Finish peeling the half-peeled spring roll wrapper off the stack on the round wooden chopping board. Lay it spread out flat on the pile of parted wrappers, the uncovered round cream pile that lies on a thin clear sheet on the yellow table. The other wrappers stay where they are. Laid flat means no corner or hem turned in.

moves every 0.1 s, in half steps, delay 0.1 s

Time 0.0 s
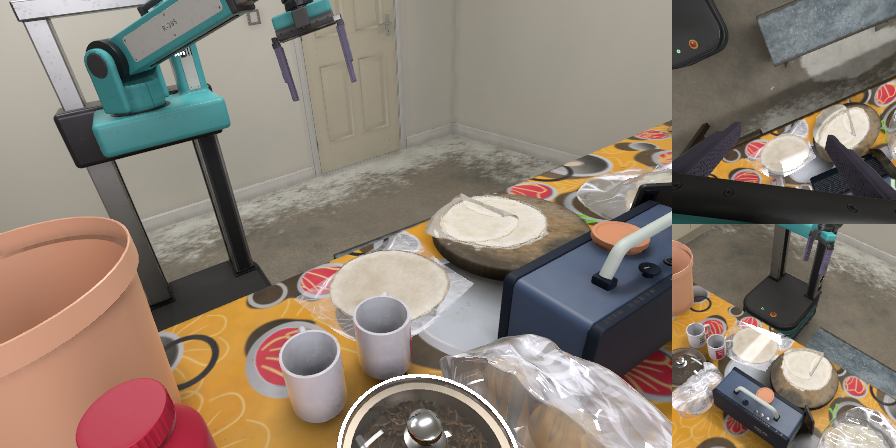C530 R492542483517596477598481495128e457483506

hold
R501504489
R501508475498498501500
R502514454494496502500
R503522435492496500496
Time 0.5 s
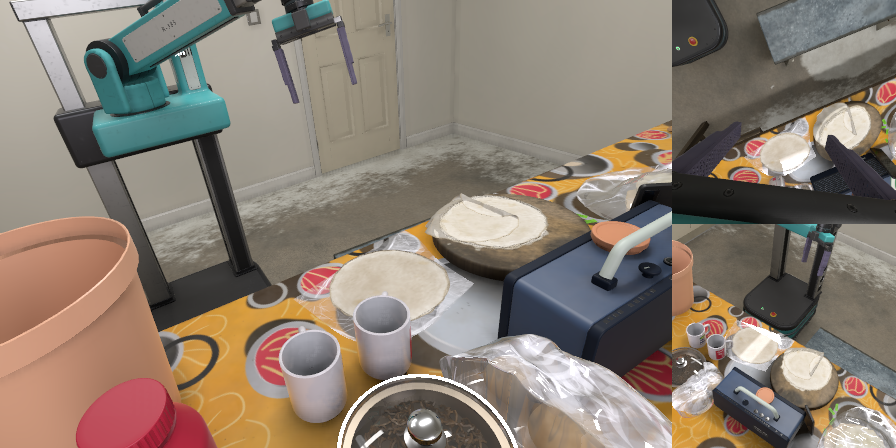C530 R492544480517596476598481496128e457484504

R504528418488494501500
R504532403486492502492
R504534397482490503500
R504536395480490502496
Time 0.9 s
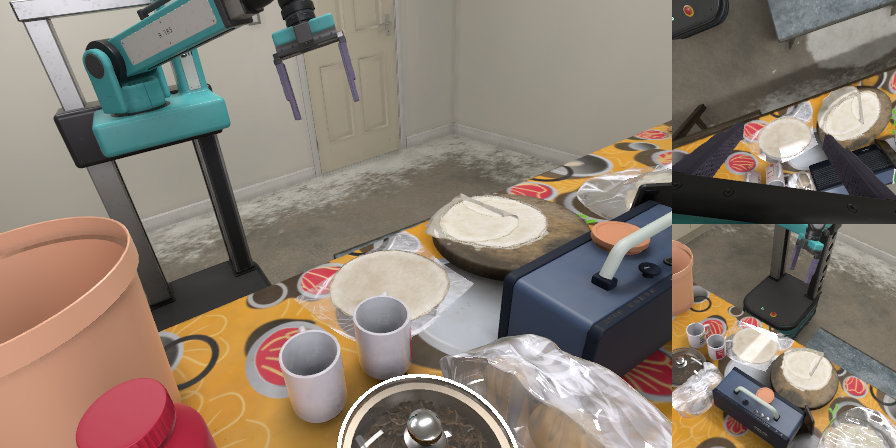C530 R493550462517594469598483502120e458489494

R504534397478488502500
R506534396478488502496
R508534394476488503500
R508536396476486503497
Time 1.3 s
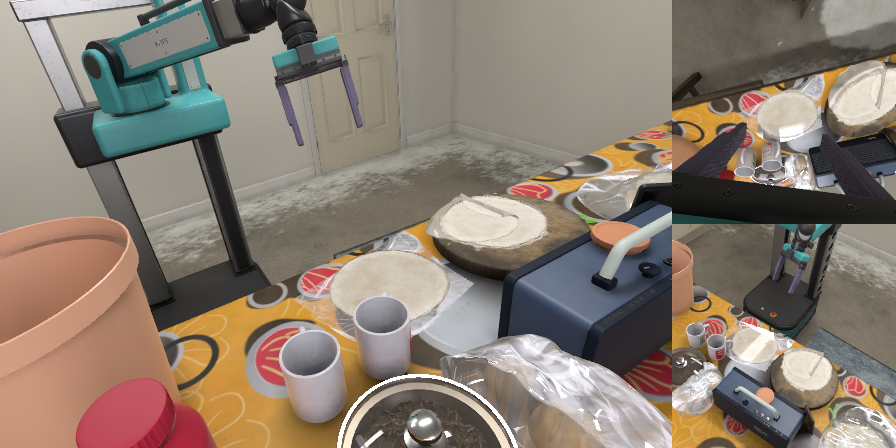C530 R494557440519588457598486513112e459498483

R509536398476486503500
R507536398476488503500
R509536398478488502500
R509538398478488502500
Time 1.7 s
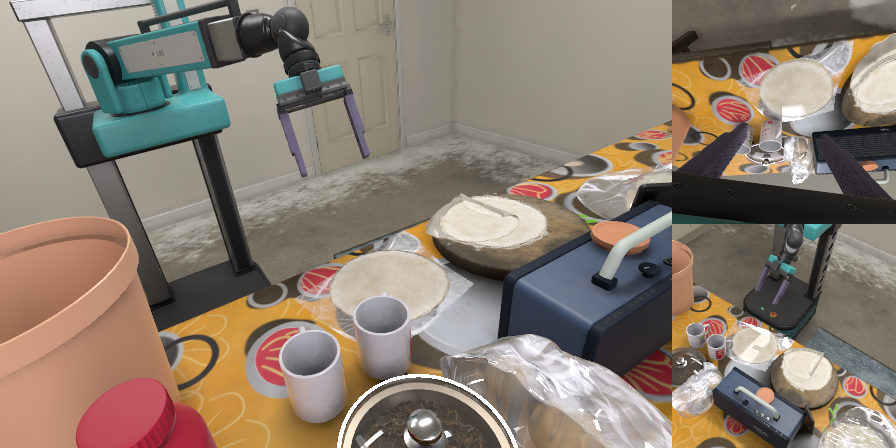C530 R495565419521581445597491524109e460508472

R511540399478488502500
R512540401480488502500
R512542403484490500500
R514546403484492500500
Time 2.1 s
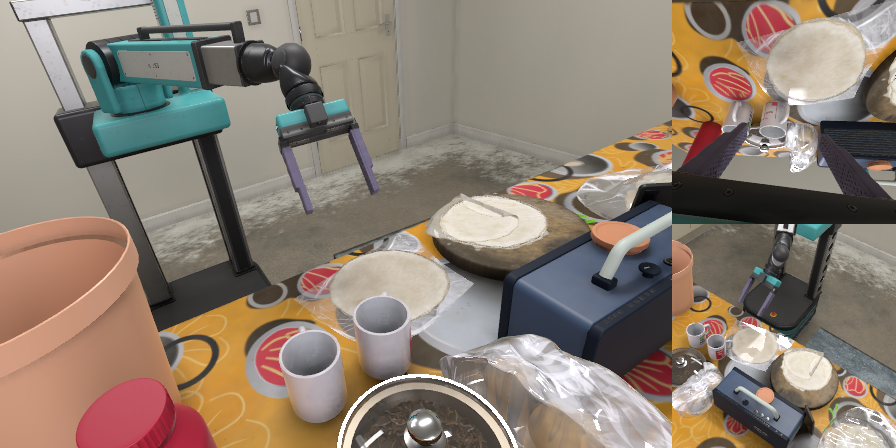C530 R498574398525573436594497533109e460520459

R516546410487494499500
R517546418492496500500
R515544434
R513536451
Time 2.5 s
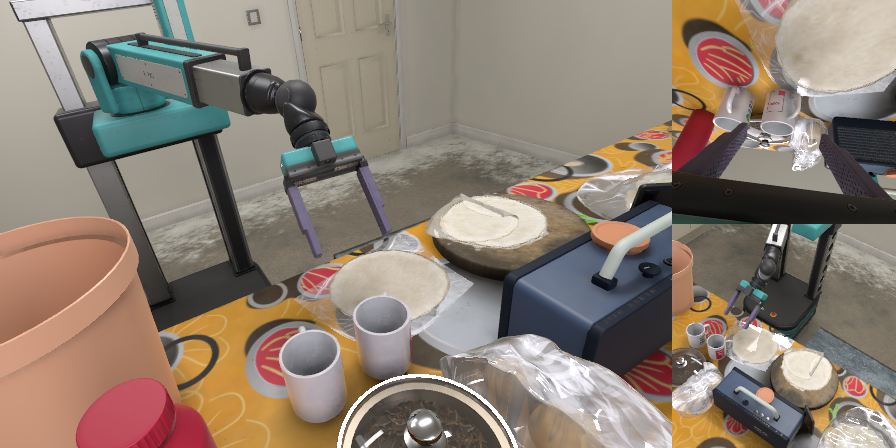C530 R500583380527568432593500537109e462531445

R509524473
R503510489
hold
hold
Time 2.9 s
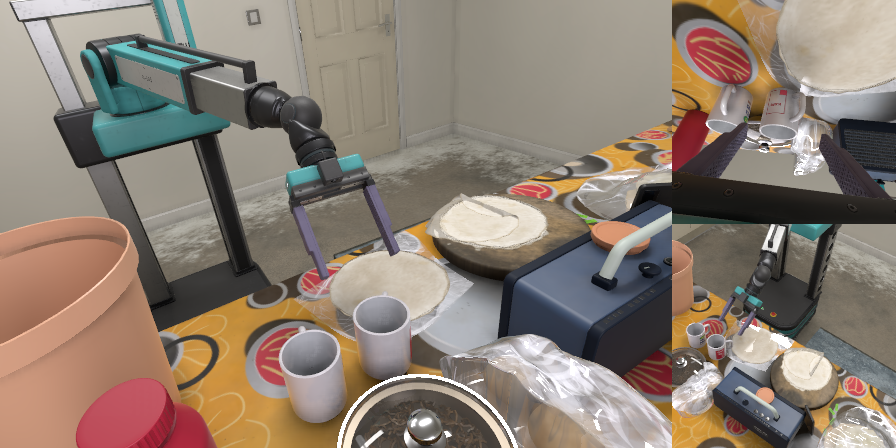C530 R502588374527568432593500537109e465536438

hold
R504510486
R508522471500500500497
R512538455
R516548446
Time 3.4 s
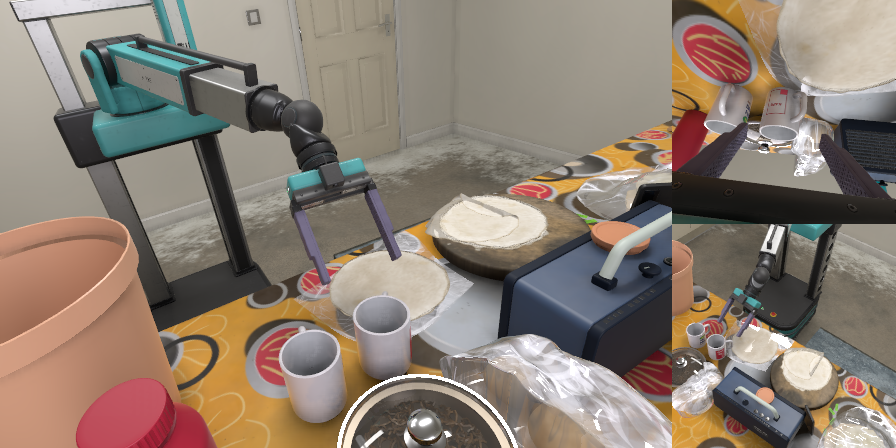C530 R503590372527568432593500537109e466538436

R520554436
R521558434
R519556441
R517548450
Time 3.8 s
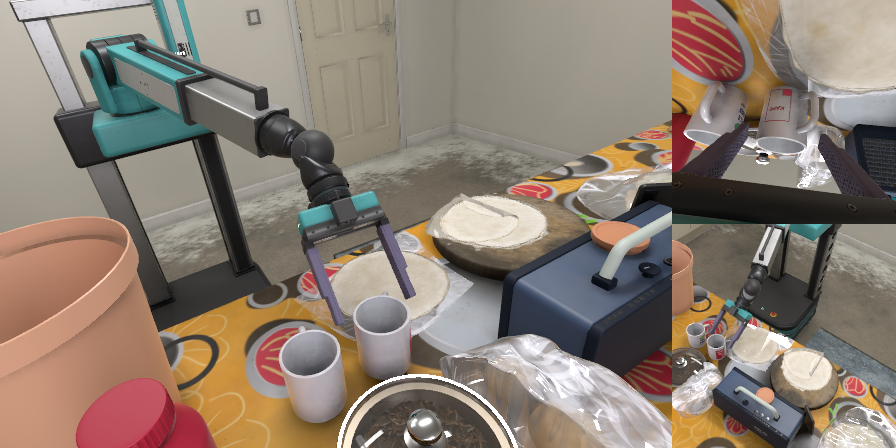C530 R506601359527568432593500537106e470548424

R512534461500500500497
R509526473
R504512486500500500497
R503504497500500500497
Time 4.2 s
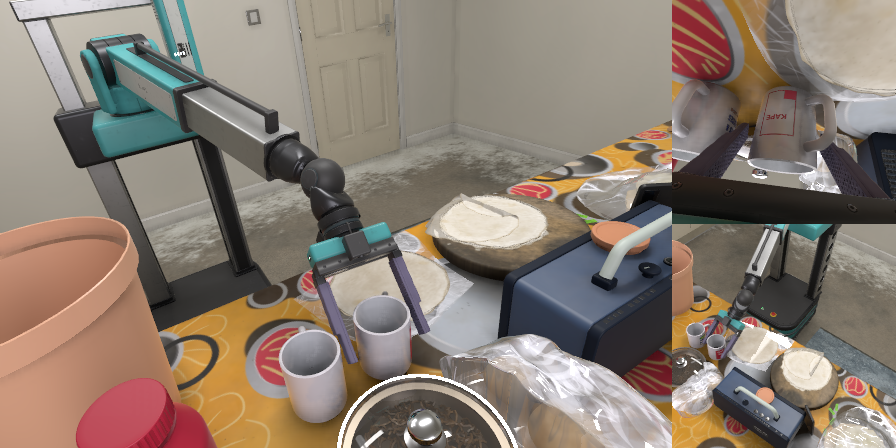C530 R509608351527568432593500537106e474555415

R501498502500500500497
R500498500500500500460
R500500500500500500460
R500500500500500500460
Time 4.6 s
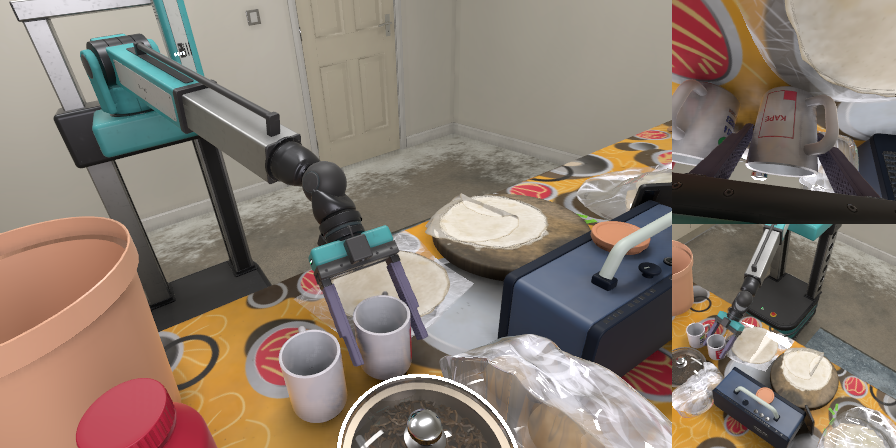C530 R510609350527568432593500537082e474556415

R500500500500500500490
R500500500500500500490
R500500500500500500490
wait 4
R504486501
R513472503
R539468512
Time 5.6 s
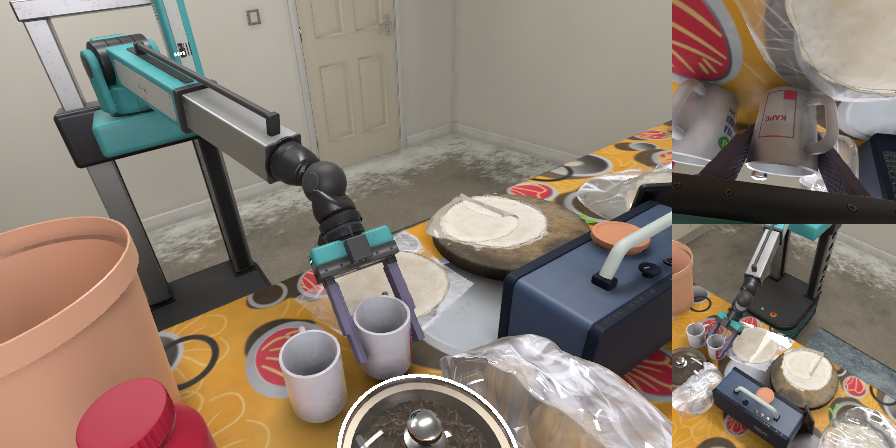C530 R510609350527568432593500537081e474555415

R560476521
R577490528
R582498533
R583500537
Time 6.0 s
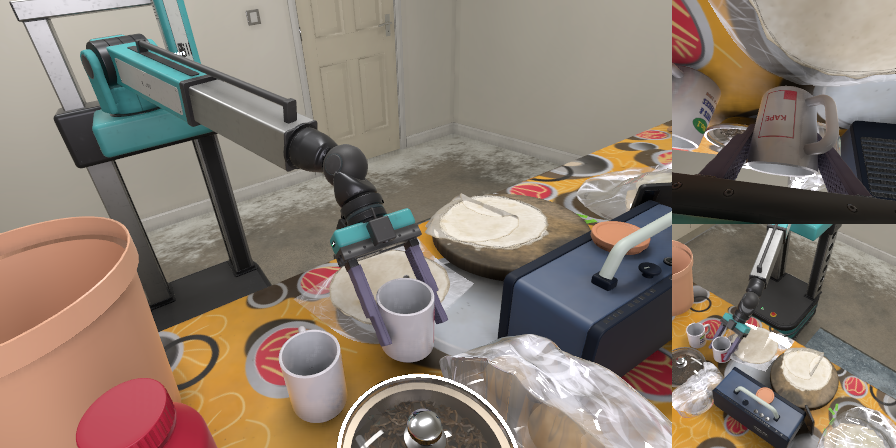C530 R521604354527568432593500537081e484551418

R581500538
R582498539
R579496538
R570496536
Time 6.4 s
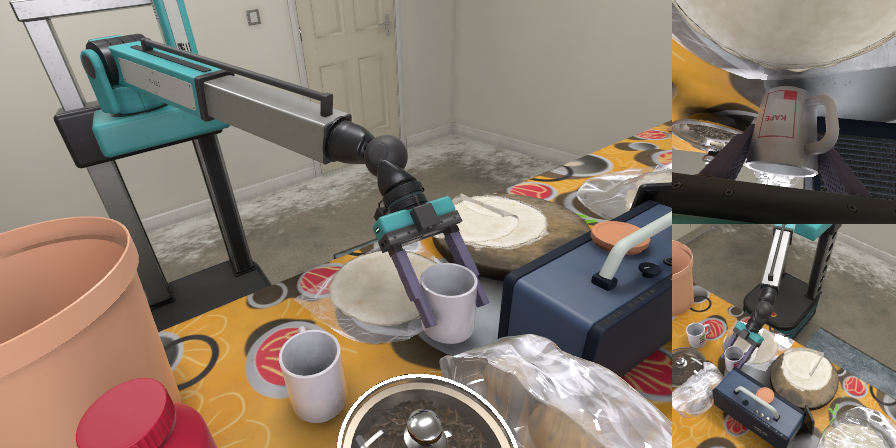C530 R538605361527568432593500537081e500552424

R557494532
R532496518501498498500
hold
hold
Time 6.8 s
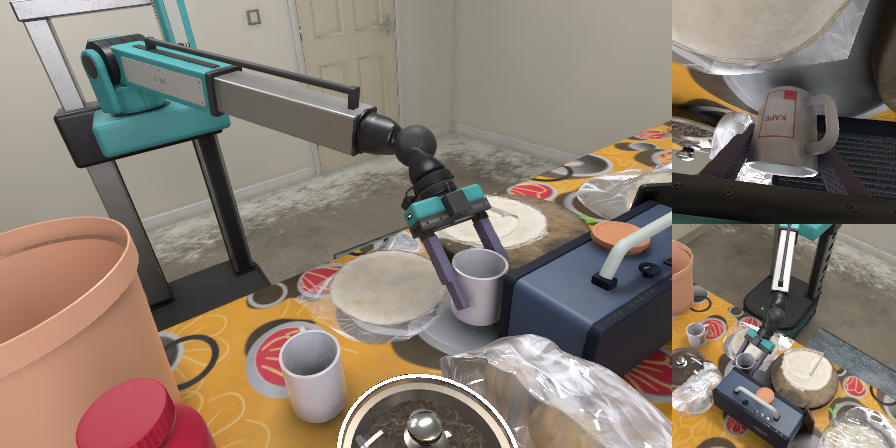C530 R550604367527568432593500537081e511552429

hold
hold
R511478509
R526458520
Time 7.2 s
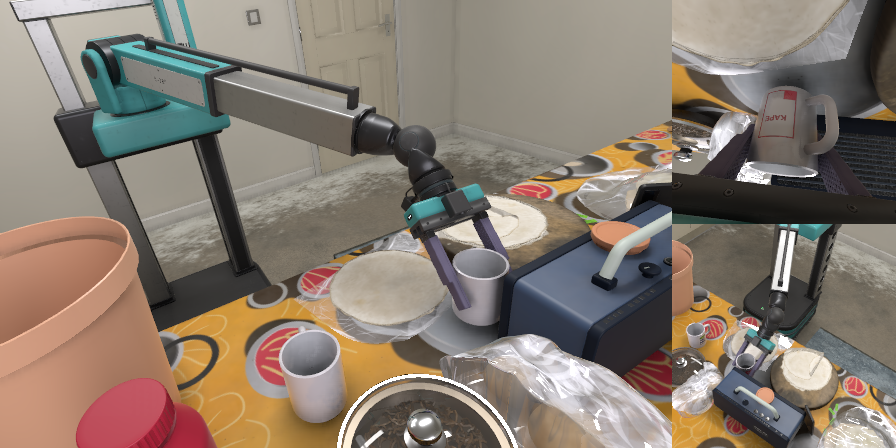C530 R550604367528568432593499538081e510552428

R546450539501498502500
R561454554498494501500
R569464568498492501500
R571476576500492500500
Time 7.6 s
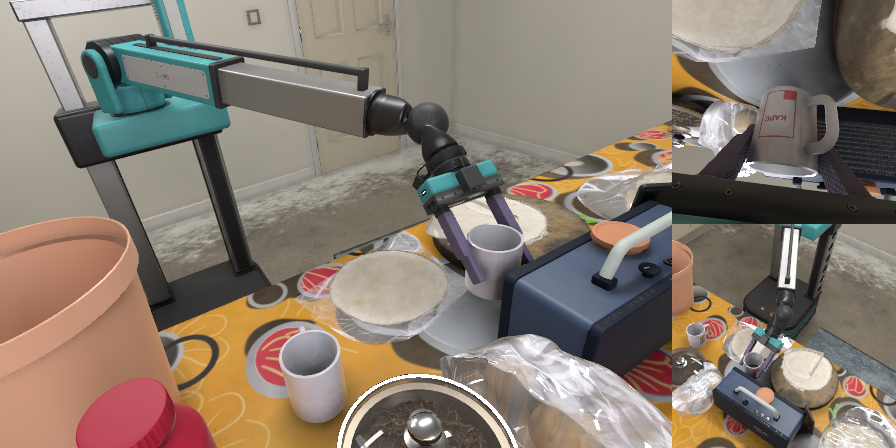C530 R559596374529568433592500539081e518544434

R571484582502490499500
R567488585499488498500
R562490587499488498500
R561494591500488500500
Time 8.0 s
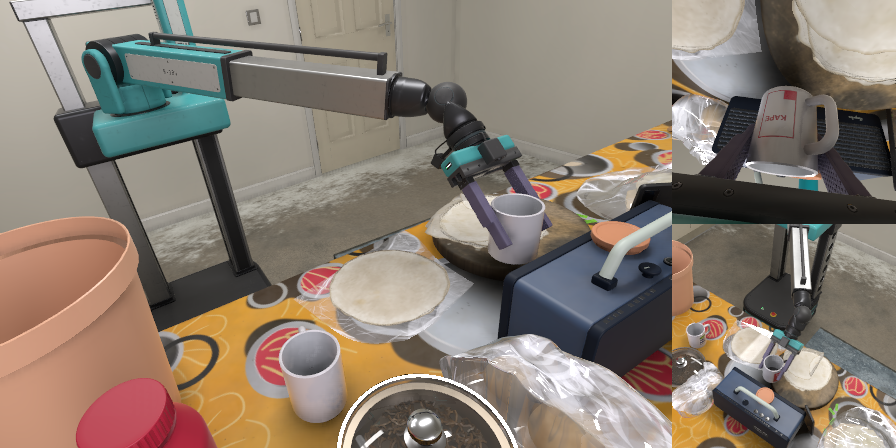C530 R573592391533568435589500545081e528541448

R557496594502488499500
R553498593500490500500
R549500594500492500500
R548502597500492500500
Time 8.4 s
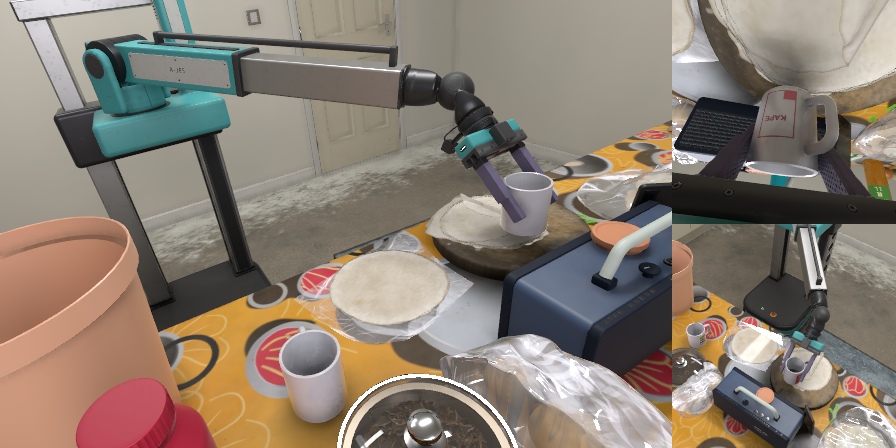C530 R585592410538568437585500552081e536541463

R542508598
R537512594
R530520583502498499500
R521526567
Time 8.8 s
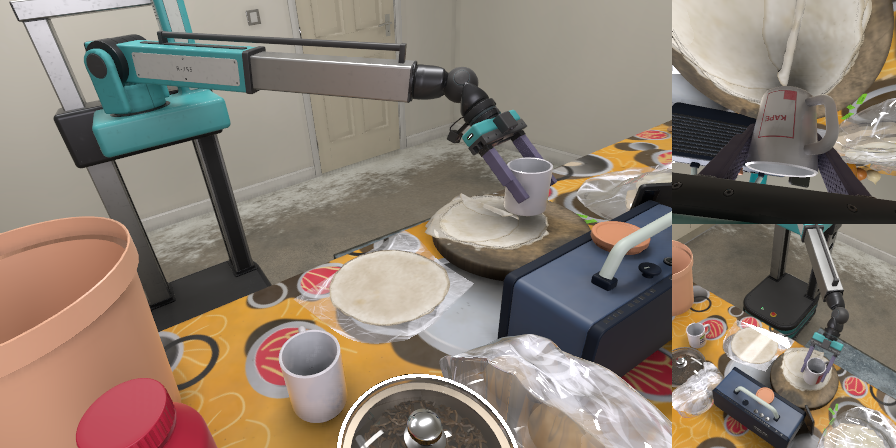C530 R594593427540568439583500555081e543543480

R511530539
R505530517500500500523
R501520504
hold
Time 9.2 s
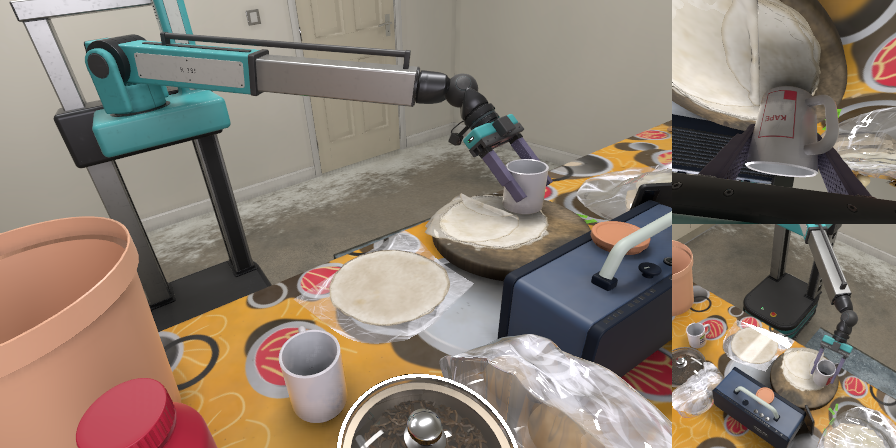C530 R598600439541568439583500556081e545548487

hold
hold
R500500500
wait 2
R494492508
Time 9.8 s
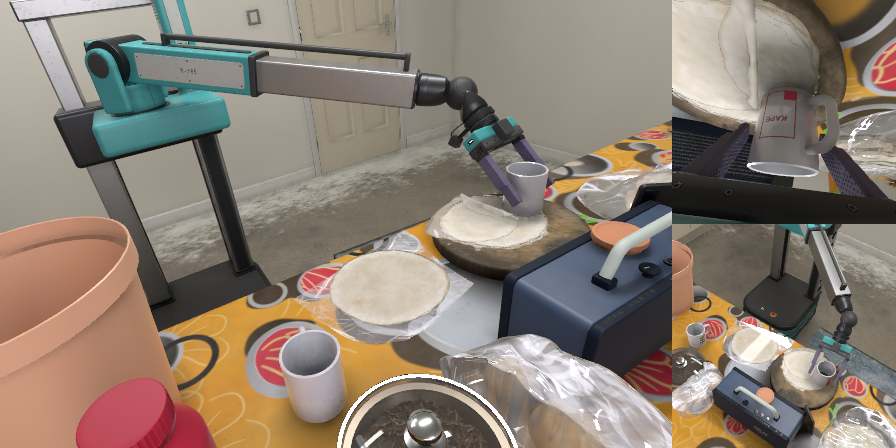C530 R598601439541568439583500556104e545549487

R490482515
R486474523
R482470526
R480468531
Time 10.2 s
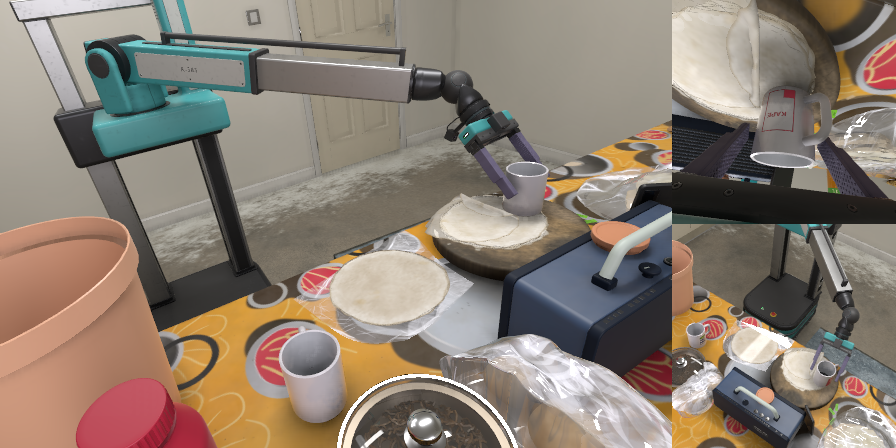C530 R596597443541568439583500556104e543546490

R478464531
R478462531
R476462532
R476462532493502498500
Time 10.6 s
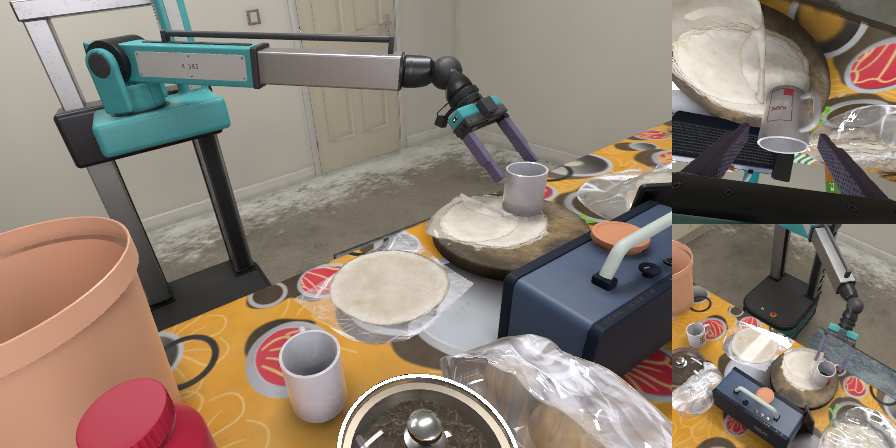C530 R591589449541568439583500556104e539539496

R474462526487502491481
R465466510480502489500
R455474496475502486460
R454488484472504483460
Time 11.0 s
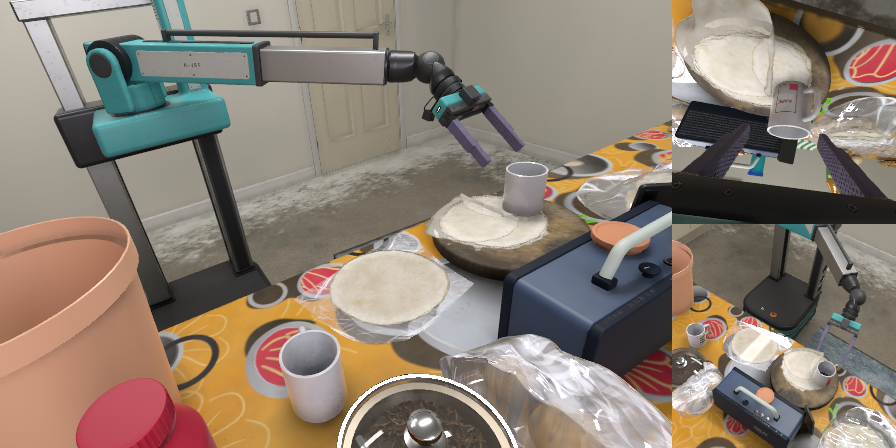C530 R584582453544559432584500555092e531537504

R457500473472504481460
R466512466470504481464
R473522464467504480500
R482530466467504480500
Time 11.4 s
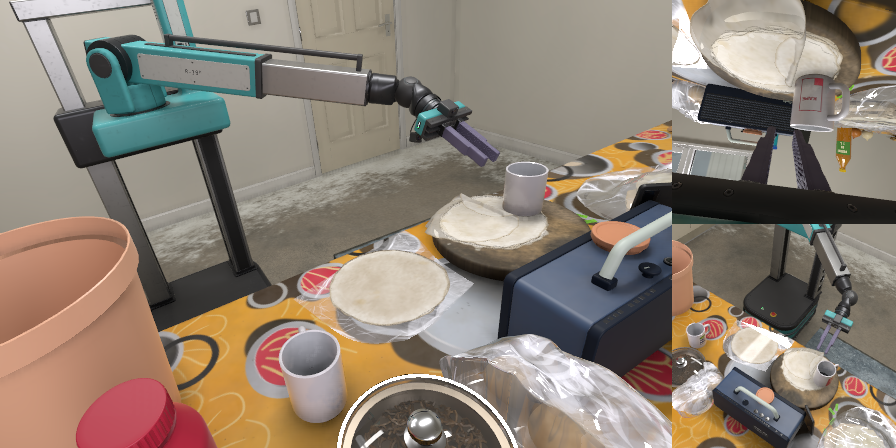C530 R576582448548537421585501552026e519548507

R491534467470504481500
R500536471472502483500
R505538474475502484500
R509536479480502487500
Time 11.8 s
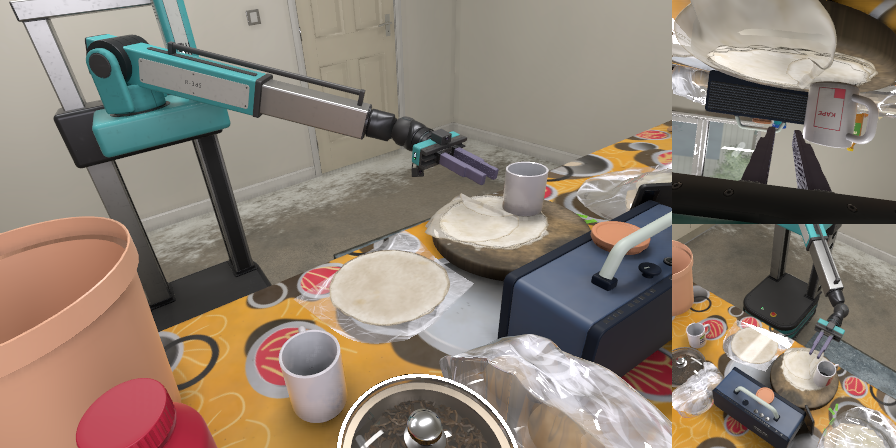C530 R575590441550513415586500551026e516569505

R510532483485502490500
R509526487490502494500
R507520490
R504510493
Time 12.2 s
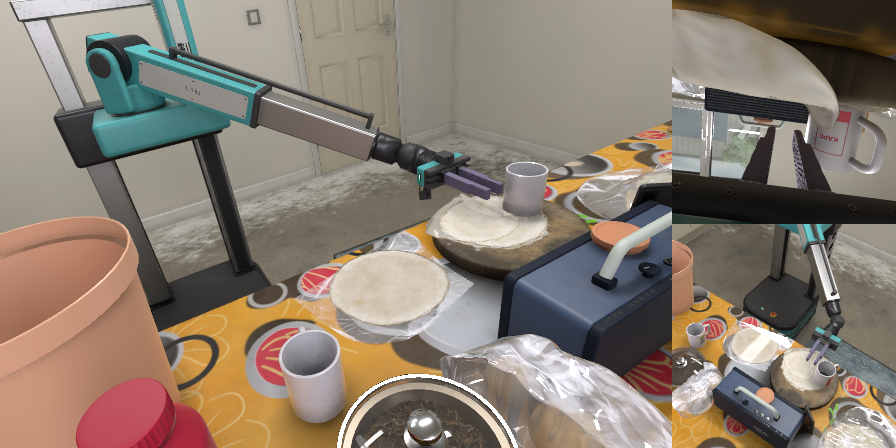C530 R576596438549502413587500550026e519584503

hold
R500502500
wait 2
R500512500
R500528500
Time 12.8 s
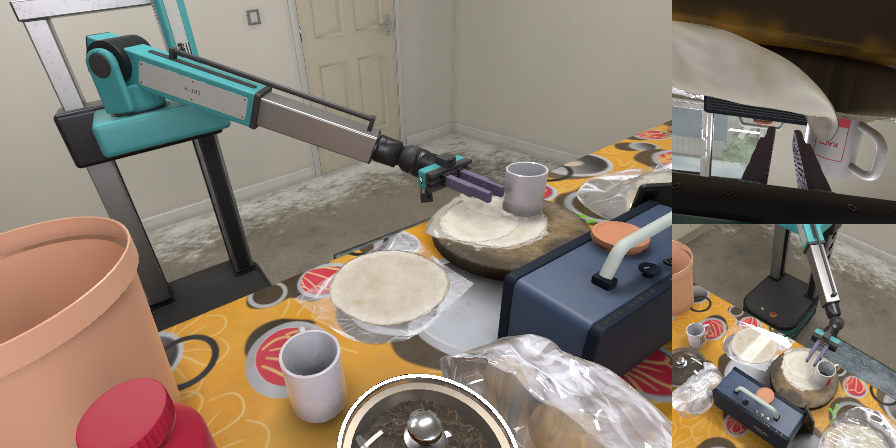C530 R577597437549502413587500549026e520586502

R500542500
R499544498
R499538498
R500528500
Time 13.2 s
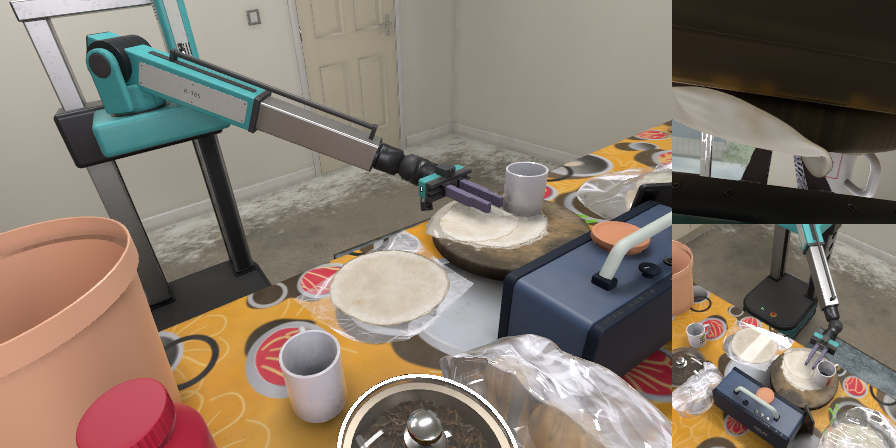C530 R577603437549502413587500549026e520592502

R500516500
hold
hold
hold
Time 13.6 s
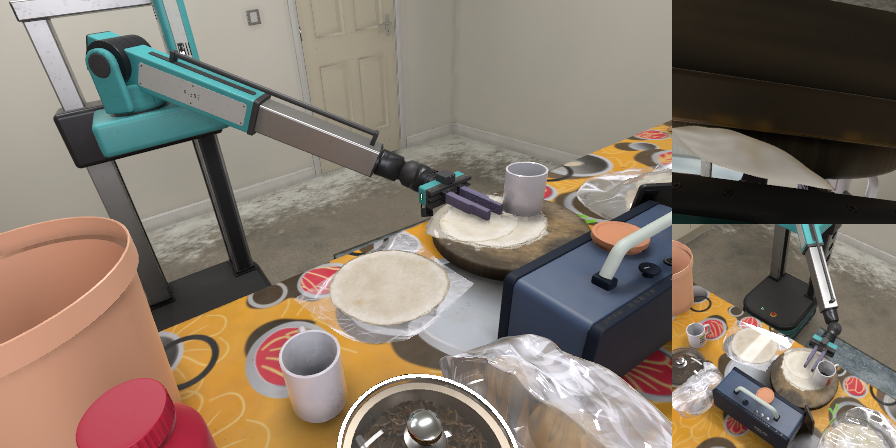C530 R577608437549502413587500549026e520596502

R501502502
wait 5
R501504502
hold
hold
hold
R501504502500500500490
R501506502500500500490
R501504502500500500490
hold
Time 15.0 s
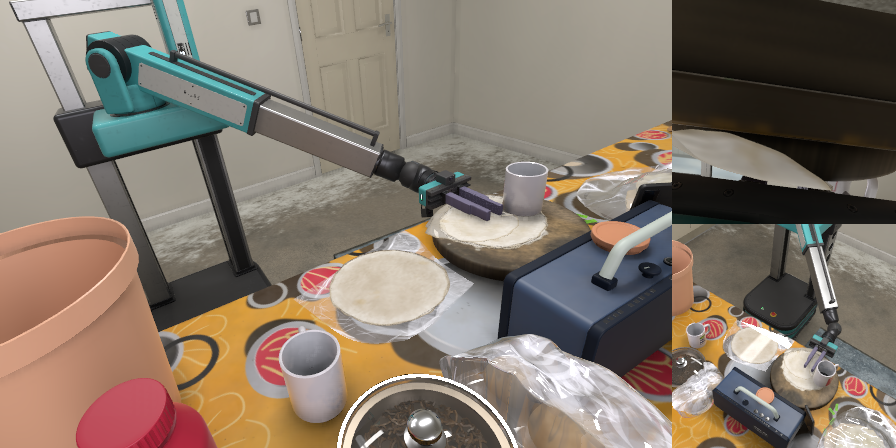C530 R577608437549502413587500549021e520596502

R500504500501500502492
R500504500501498502492
R500506500500500500492
R498504501500500500500
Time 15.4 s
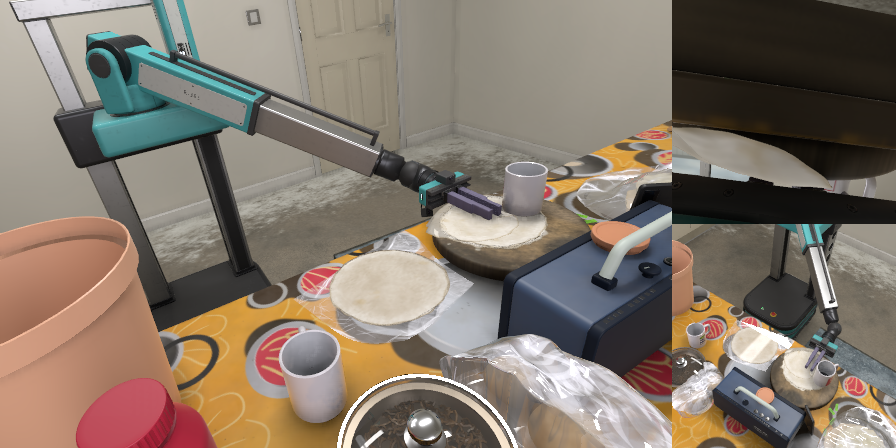C530 R577608437550502413587500550015e520596502

R498504501500500500495
R499506498
hold
R500504500
hold
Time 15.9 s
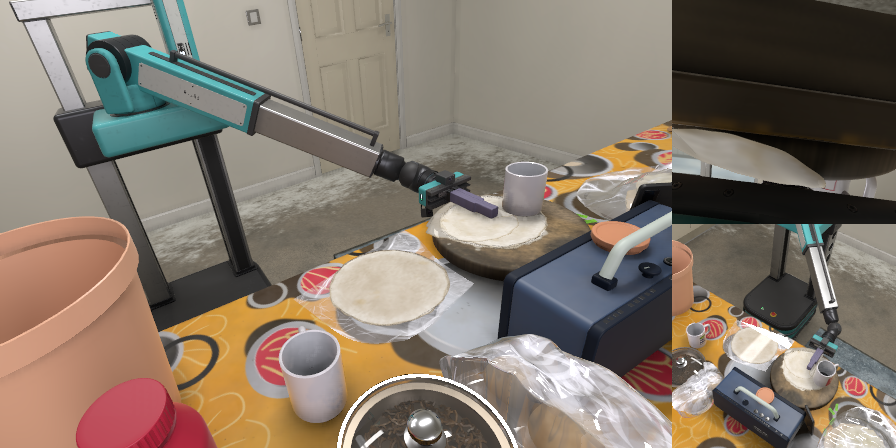C530 R577608437550502413587499550000e520596502

hold
hold
hold
R500506500
hold
hold
R500504500
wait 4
R500506500
hold
hold
R500504500
hold
hold
hold
R500506500
hold
hold
R500504500
hold
hold
hold
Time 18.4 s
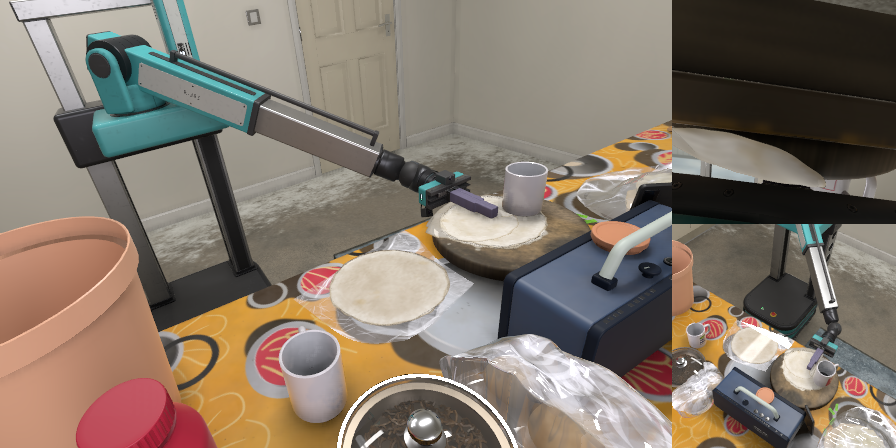C530 R577608437550502413587499550000e520596502

R500506500
hold
hold
R500504500
hold
hold
hold
R500506500
hold
hold
R500504500
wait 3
R500488500
R499476498
R499468498
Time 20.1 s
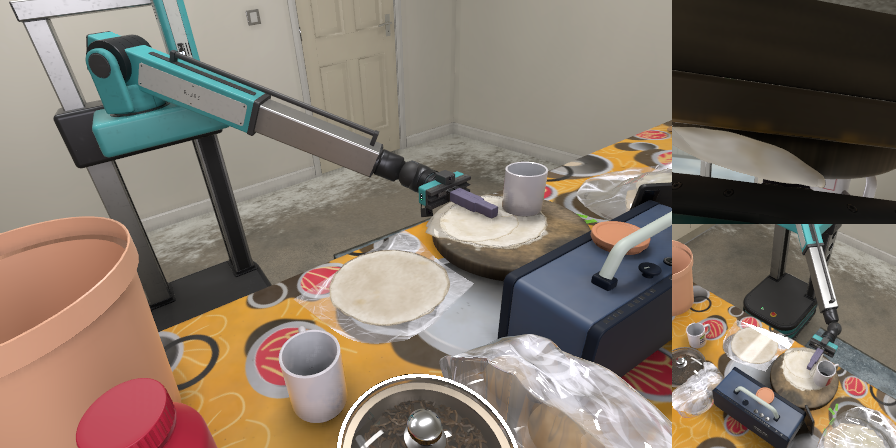C530 R577608437550502413587499550000e520595502

R499470498
R500480500
hold
hold
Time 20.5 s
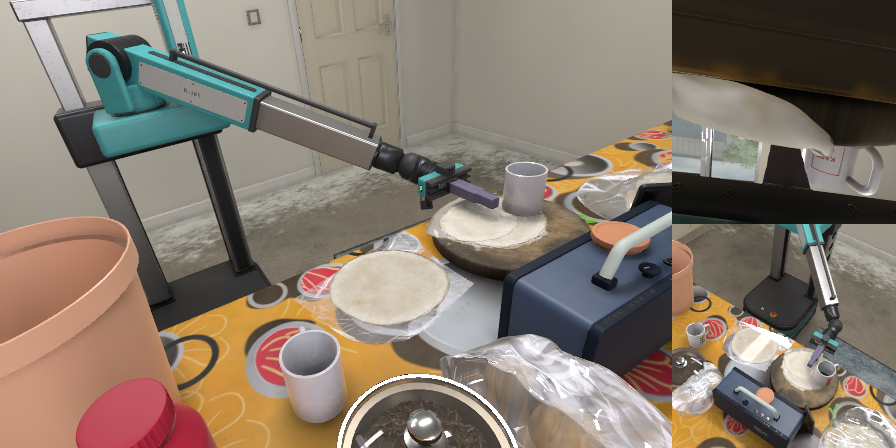C530 R577602437550502413587499550000e520590502

hold
R499498502503500503500
R497496505505500505507
R496494507510500506500
R494496508515500508512
